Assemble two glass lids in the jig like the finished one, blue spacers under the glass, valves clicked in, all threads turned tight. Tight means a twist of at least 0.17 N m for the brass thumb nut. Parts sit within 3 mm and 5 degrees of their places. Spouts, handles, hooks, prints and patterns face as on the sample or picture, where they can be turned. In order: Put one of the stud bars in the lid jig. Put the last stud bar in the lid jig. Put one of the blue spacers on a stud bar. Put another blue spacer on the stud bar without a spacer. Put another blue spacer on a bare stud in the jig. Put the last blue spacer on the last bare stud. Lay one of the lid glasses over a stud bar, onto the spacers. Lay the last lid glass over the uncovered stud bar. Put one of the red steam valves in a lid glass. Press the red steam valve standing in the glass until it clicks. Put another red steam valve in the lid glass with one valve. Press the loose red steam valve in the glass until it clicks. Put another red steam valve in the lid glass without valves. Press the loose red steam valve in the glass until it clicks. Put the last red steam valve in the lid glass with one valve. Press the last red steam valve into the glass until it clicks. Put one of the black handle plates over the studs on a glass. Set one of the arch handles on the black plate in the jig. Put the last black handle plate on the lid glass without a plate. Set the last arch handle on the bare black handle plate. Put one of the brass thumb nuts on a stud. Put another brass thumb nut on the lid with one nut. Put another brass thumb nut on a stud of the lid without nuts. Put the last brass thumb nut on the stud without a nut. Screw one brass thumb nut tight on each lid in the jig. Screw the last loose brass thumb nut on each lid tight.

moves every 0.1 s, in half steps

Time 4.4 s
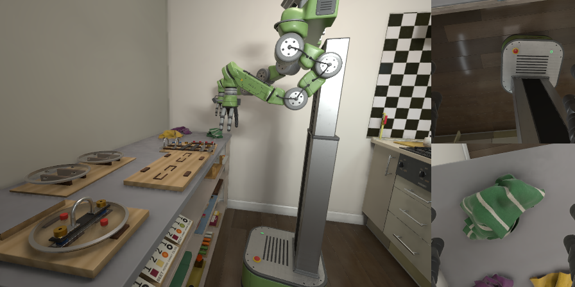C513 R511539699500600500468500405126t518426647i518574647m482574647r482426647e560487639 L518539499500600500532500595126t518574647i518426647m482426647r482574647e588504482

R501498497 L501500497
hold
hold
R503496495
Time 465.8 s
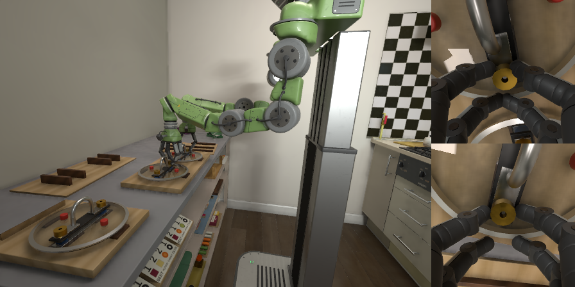C513 R462576534500600500400500491022t518481647i518519647m482517647r482482646e539515522 L453577473501600500409501542012t520513645i518485645m482496646r482505645e520526439

Rm500495500r500504501 Li505541471
Ri500500499m500495500r500504500 Li505541471
Rm500495500r500505500 Li505541471
Rm500495500r500505500 Li506541471
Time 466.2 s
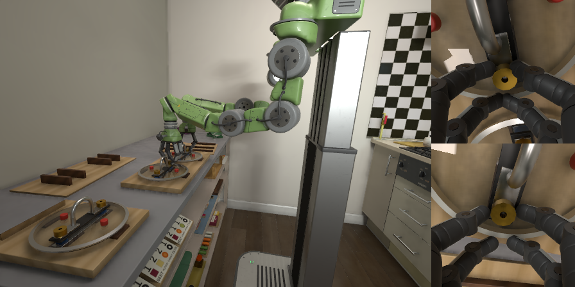C513 R462576534500600500400500491024t518480647i518520647m482510647r482488647e539515522 L453577473501600500409501542012t520513645i518485645m482496646r482505645e520526439

Rm500495500r500505500 Li506541471
Rm500495500r500505500 Li506541471
Rm500496500r500505500 Li506541471
Rt500501499i500498499m500498499r500501499 Li506541471
Rt500514495i500481493m500482490r500518490 Li506541471
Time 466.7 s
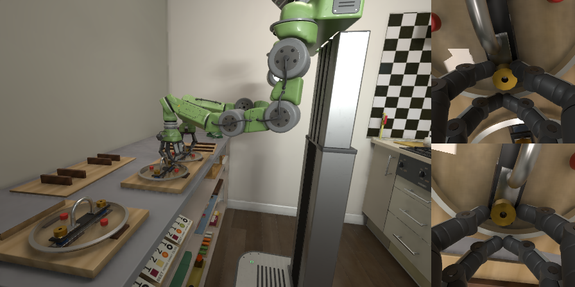C513 R462576534500600500400500491023t518480646i518520646m482506647r482492647e539515522 L453577473501600500409501542012t520513645i518485645m482496646r482505645e520526439

Rt500526488i500464481m500466476r500533477 Li506541471
Rt500532482i500455471m500458465r500542466 Li507541470
R503498501500502500500r500541467 Li507541470
R505498503500516500500r500541468 Li507541470
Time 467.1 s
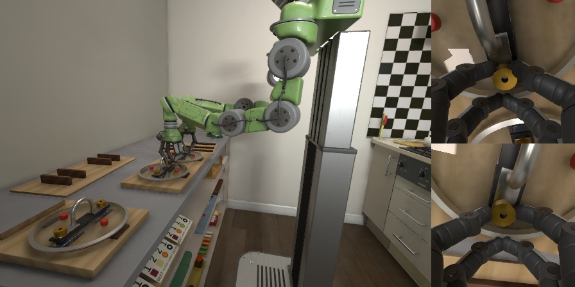C513 R462577534500600501400500493017t518484645i518517646m482504645r482495645e539515522 L453577473501600500409501542012t520513645i518485645m482496646r482505645e520526439

R507498502500530500500 Li507541470
R509498501500536500500 Li507542470
R509498501500534500500 Li507541470
R507498502500522500500 Lt496473484i508542470
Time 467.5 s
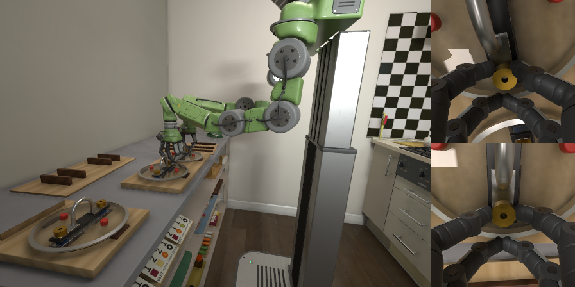C513 R463577534500600501401500517016t518485645i518517645m482504645r482495645e540514521 L453577473501600500409501542012t520513645i518485645m482496646r482505645e520526439

Li508542470
Li508542470
Li508542470
R503498501498504501500 L505498509i508542470
R506498500498528501500 Li508542470
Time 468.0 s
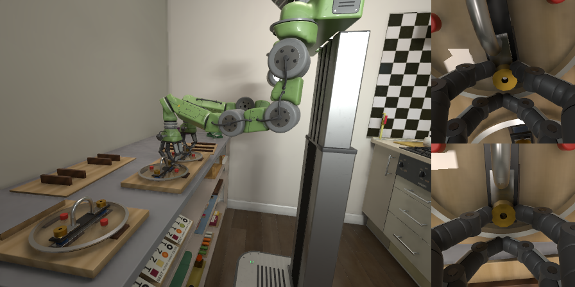C513 R463577534500600501402500519016t518485645i518517645m482504645r482495645e540514522 L453577473501600500409501542012t520513645i518485646m482496646r482505645e520526439

R510496499500548500500 Li508542470
R508496499500538500500 Li508542470
Li508542470
Li508542469
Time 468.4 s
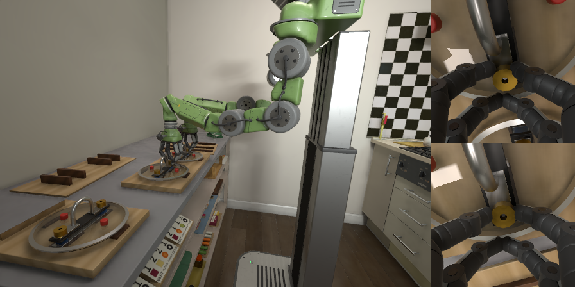C513 R465576534500600500409500542015t517485645i518516645m482504645r482495645e541513521 L453577474501600500409501542012t519513645i518485646m482496646r482505645e520526439

Li509542469
Li509542469
Li509542469
Li509542469
R501496502 Li509542469
Li509542469
Li509542469
Rt502529483i499458471 Li509542469
Ri499458471 Li509542469
Rt501516493i499476489m500476486r500523487 Li509542469
R503496501t499500500i500499500m500499500r500501500 Li509542469
Rt499499500i500501500m500501500r500499500 Li509542469
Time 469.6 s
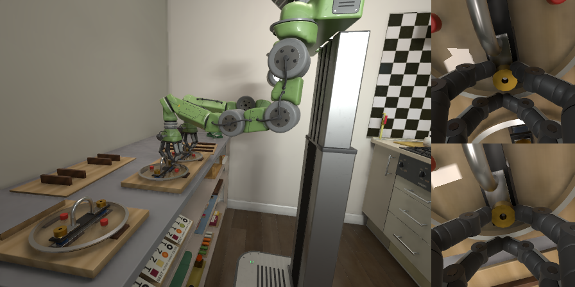C513 R464576534500600500409500541017t517484645i518517646m482504646r482494645e541513521 L453577474501600500409501542012t519513645i518485645m482496646r482505645e520526439

Rt500499500i500501500m500501500r500499500 Li509542469
Rt500499499i500501499m500501499r500499499 Li509542469
Rt500498499i500502499m500502499r500498499 Li509542469
Rt501494500i500506500m500509500r500491500 Li510542469
Rt502493501m500514501r500488501 Li510542469
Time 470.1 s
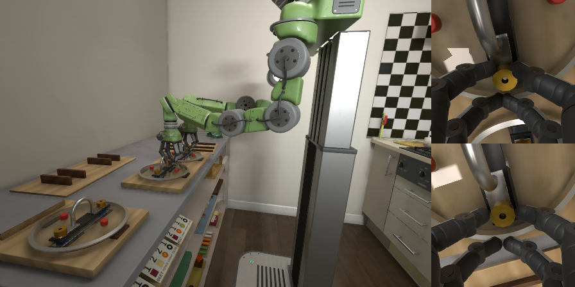C513 R464576534500600500409500542025t517479645i518520645m482508645r482490645e541513521 L453577474501600500409501542012t519513645i518485645m482496646r482505645e520526439

Rt502496501i500503501m500513501r500489501 Li510542469
Rt501500501i500499501r500493501 Lt497473485i510542469
R501500504500484500500t500503501 Li510542469
R497500505500456500500m500502500 Li510542469
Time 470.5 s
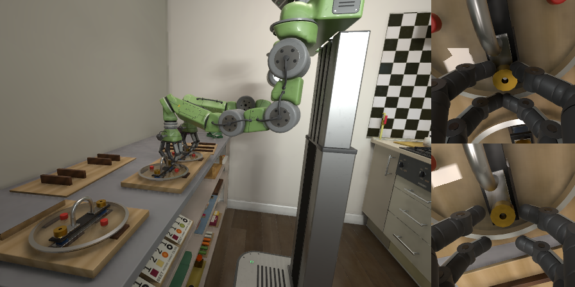C513 R464576534500600500409500541031t518476646i518523646m482521646r482479646e541513521 L453577474501600500409501542012t519513645i518485645m482496646r482505645e520526439

R494498506501436502500 Li510542469
R493498504501430502500r500499500 Li510542469
R495500504500446500500t500505500i500495500m500495500r500505500 Li510542469
R499500503500472500500m500495500 Li510542469
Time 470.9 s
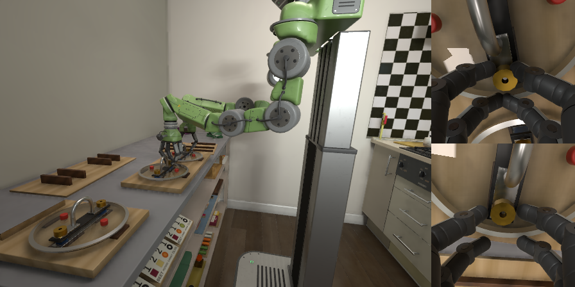C513 R463576535500600501400500494026t518479647i518521647m482521646r482479646e539515522 L453577474501600500409501542012t519513645i518485645m482496646r482505645e520526439

Rt500505500i500495500 Li510542469
Rt501500500i500499500m500495500r500505500 Li510542469
Rm500495500r500505500 Li510542469
Rt500500499m500495500r500505500 Li510542469
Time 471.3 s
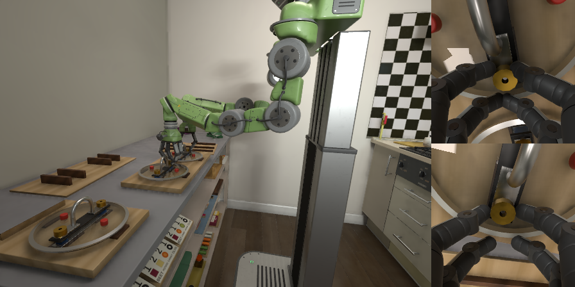C513 R462576535499600501400499491022t519481647i518519647m482516647r482485647e539515522 L453577474501600500409501542012t519513645i518485645m482496646r482505645e520526439

Rm500495500r500505500 Li510542469
Rm500495500r500505500 Li511542468
Rm500495500r500505500 Li511542468
Rm500495500r500505500 Li511542468
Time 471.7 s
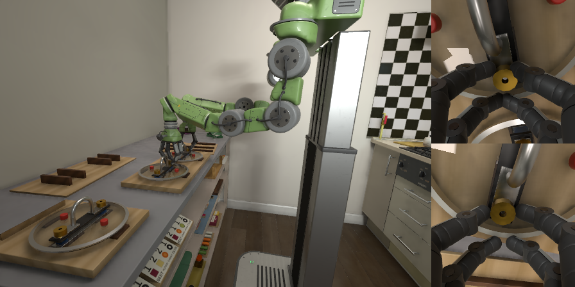C513 R462576535499600501400499491022t518481646i518519647m482509647r482491647e539515522 L453577474501600500409501542012t519513645i518485645m482496646r482505645e520526439

Rm500495500r500505500 Li511542469
Rt500507498i500488496m500491496r500509496 Li511542469
Rt500519492i500470486m500474484r500526484 Li511542468
Rt500530484i500457473m500461470r500538470 Li511542468
R504498501500508500500t500532481i500455469m500460466r500540466 Li511542468
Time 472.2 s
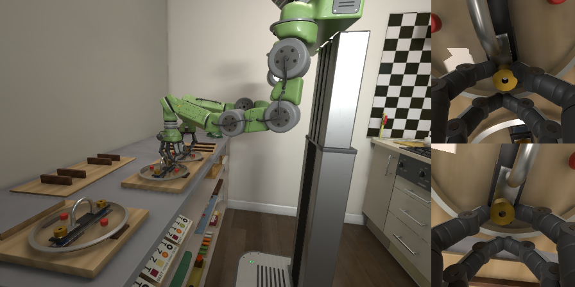C513 R462576535499600501400499491018t518483646i518517646m482505645r482495645e539515522 L453577474501600500409501542012t519513645i518485645m482496646r482505645e520526439

R507498502500524500500t500533481i500455469m500460467r500540467 Li511542468
R509498501500534500500t500529485i500458474m500463472r500537472 Li511542468
R509496497498538501500t501530483i500456471m500460468r500540468 Li511542468
R506496494498530501500 Li511542468
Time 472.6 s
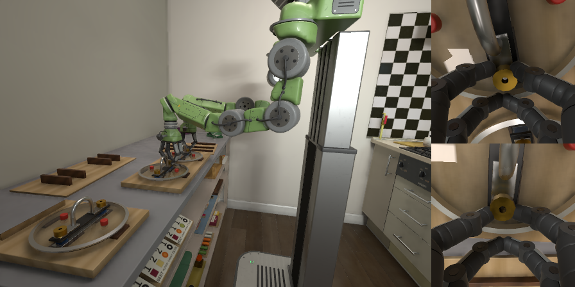C513 R464576536500600501401500512013t517486645i518515646m482505645r482496645e540514522 L453577474501600499409501542012t519513645i518485645m482496646r482505645e520526439

Li511542468
Li511542468
Li511542468
Li512542468
R504498492500516500500 Li512542468
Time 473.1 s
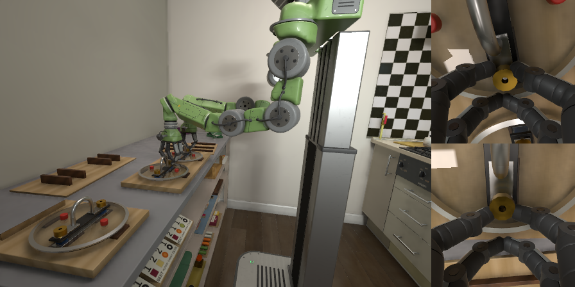C513 R464576536500600501402500518013t517486645i518515646m482505645r482496645e540514522 L453577474501600499409501542012t519513645i518485645m482496646r482505645e520527439

R508498491500542500500 Li512542468
R507496489498546501500 Li512542468
R503496491498528501500 Li512542468
Li512542468
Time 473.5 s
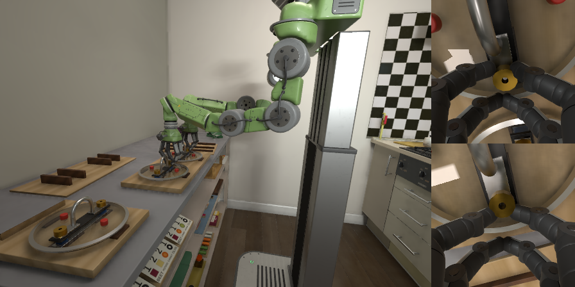C513 R465576536500600501409500541010t517488644i518514646m482505645r482496645e541513522 L453577474501600499409501542012t519513645i518485645m482496646r482505645e520527439

Li512542468
Re497532499 Li512542468
Li512542468
Li512542468
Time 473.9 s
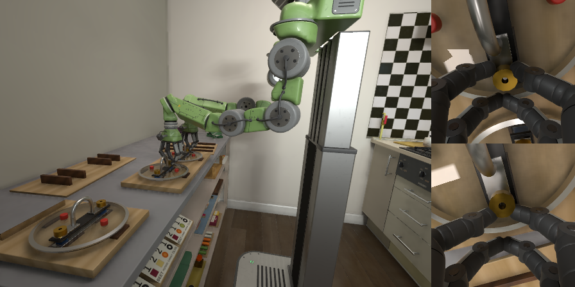C513 R465576536500600502409499542010t517488644i518514646m482505645r482496645e541515522 L453577474501600499409501542012t519513645i518485645m482496646r482505645e520527439

Li512542468
Rt501514493i500476488m500477486r500523486 Lt499486494i507526486m500524486r500476486
Rt500501500i500499500m500499500r500501500 Lt500501500i500501500m500501500r500499500
Rt500499500i500501500m500501500r500499500 Li500499500m500499500r500501500
Rt500499500i500501500m500501500r500499500 Lt499502500i500498500m500499500r500501500
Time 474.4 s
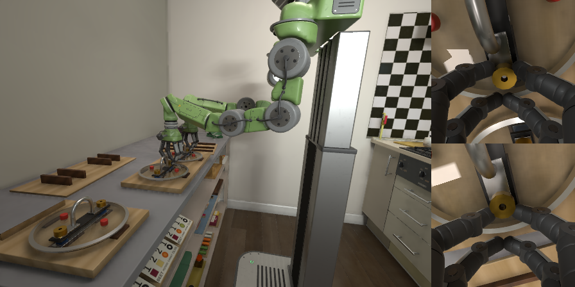C513 R465576536500600501409500542016t516485645i518517646m482507646r482493646e541515522 L453576474501600500410501543016t520516646i518484646m482493647r482507646e520527439

Rt501499499i500501499m500501499r500499499e498516501 Lt499501500i500498500m500499499r500501499
Rt501499499i500501499m500502499r500498499 Lt499501499i500498499m500498499r500502499
Rt501492500i500507499m500512500r500488500 Lt499508500i500491500m500488500r500512500
Rt502489501i500508500m500515501r500485501 Lt499511500i500489500m500484500r500515500
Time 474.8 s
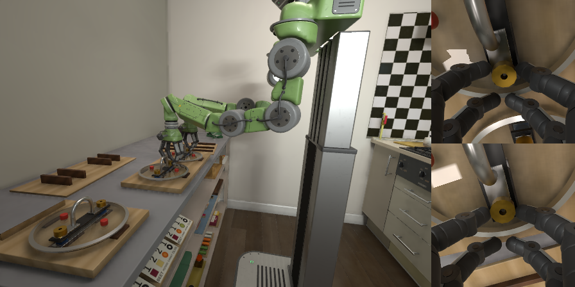C513 R465576535500600501409500542026t517479645i518521646m482513645r482488645e541516521 L453576475500600500410500544028t519522646i518478646m482487646r482513646e521527439

Rr500486501 Li500493501m500486501r500513501
Rt501497501i500501501m500508501r500492501 Lt500502501i500499501r500508501
Rt500502501 Lt500497501i500503501
Rt500504500 Lt500496501r500502500
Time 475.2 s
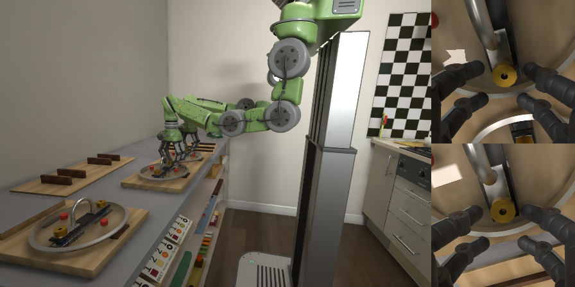C513 R465576535500600501409500542034t519474646i518525647m482523646r482477646e541516522 L453576475500600500410500544035t518526647i518475647m482477647r482523647e521527439

Rt500503500r500499500 Lt500497500i500502500
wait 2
L502498499
hold
R503500497
hold
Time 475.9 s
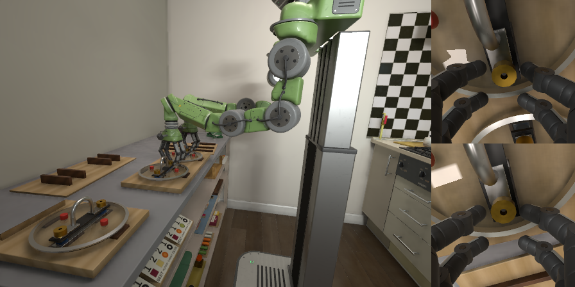C513 R465576535500600501409500542032t519476646i518524647m482524647r482476646e541516521 L453576475500600500410500544032t518524647i518476647m482477647r482524646e521527439

hold
hold
R502482499 L502482499
R502462499t500497500i500503500m500503500r500497500 L502460499t500503500i500498500m500497500r500503500
R502438499t500491500i500508500m500509500r500491500 L502438499t500508500i500492500m500491500r500508500
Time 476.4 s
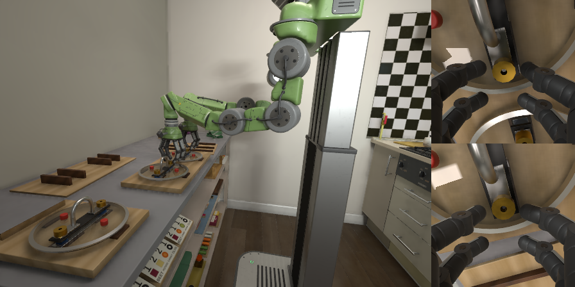C513 R465573535500600501409500542032t519476646i518525647m482524647r482476646e541514521 L453573475500600500410500544033t518524647i518475647m482476647r482524646e520525439

R504422499501500502500t500489500i500511500m500511500r500489500 L504422499t500511500i500489500m500488500r500511500
R508414499501500508500m500509500r500491500 L507414496504500505500
R516416497502500512500 L514416491506500513500
R526426495504500518500 L523426488510500516500
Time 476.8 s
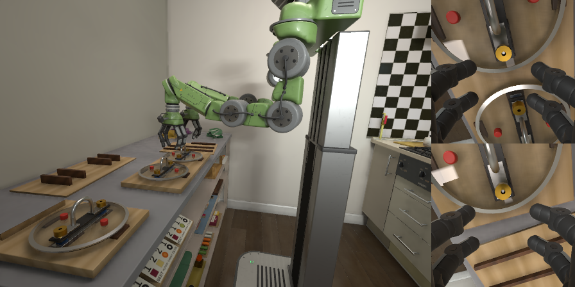C513 R466556535495600501409495542053t519465646i518535647m482534647r482466647e544511521 L454556474496600502410495544053t518535647i518465647m482465647r482534646e522517438

R531440492505500520500 L527438487510500518500
R532462494502500512500 L527460485506500513500
R528478495 L525478485
R516492497 L514492491
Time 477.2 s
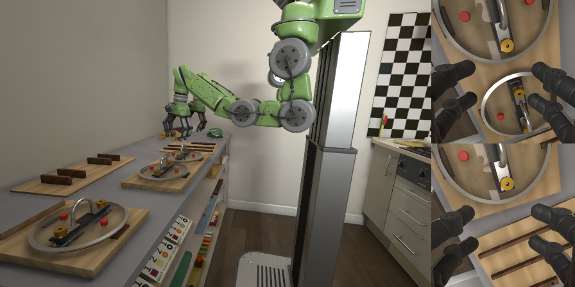C513 R471547533485599503410485542054t519465646i518535647m482535647r482465646e550517520 L459547472486599508411484543054t518535647i518465647m482465647r482535646e530517434

hold
R500500500500500500500
hold
hold
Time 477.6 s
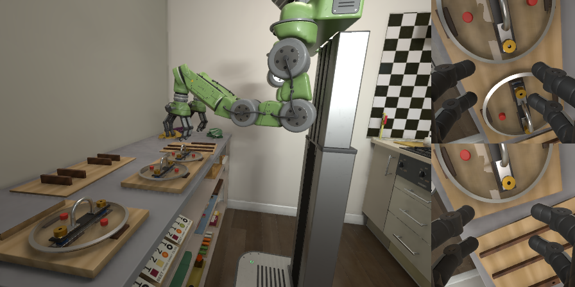C513 R472546533485599503410485542054t519465646i518535647m482535647r482465646e551517520 L460546471487599507411485543054t518535647i518465647m482465647r482535646e530517434

hold
hold
hold
hold
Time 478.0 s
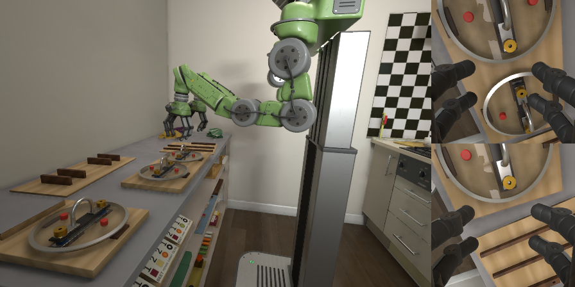C513 R472546533485599503410485542054t519465646i518535647m482535647r482465646e551517520 L460546471487599507411485544054t518535647i518465647m482465647r482535646e530517434

hold
Re494510500 Le491510505
hold
hold
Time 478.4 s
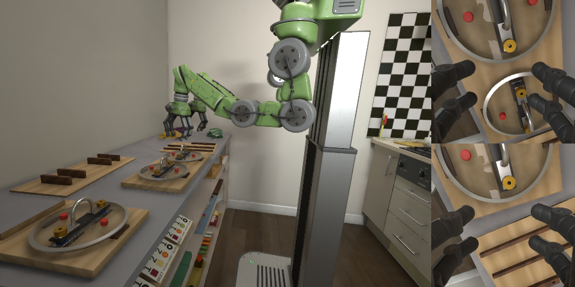C513 R472546533485599503410485542054t519465646i518535647m482535647r482465646e550518520 L460546471487599507411485544054t518535647i518465647m482465647r482535646e530518434

hold
hold
hold
hold
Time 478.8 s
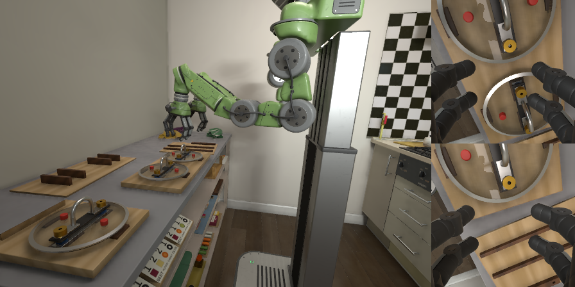C513 R472546533485599503410485542054t519465646i518535647m482535647r482465646e550518520 L460546471487599507411485544054t518535647i518465647m482465647r482535646e530518434

hold
hold
hold
hold
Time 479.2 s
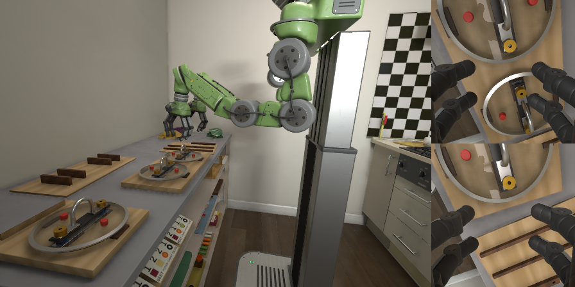C513 R472546533485599503410485542054t519465646i518535647m482535647r482465646e550518520 L460546471487599507411485544054t518535647i518465647m482465647r482535646e530518434

done
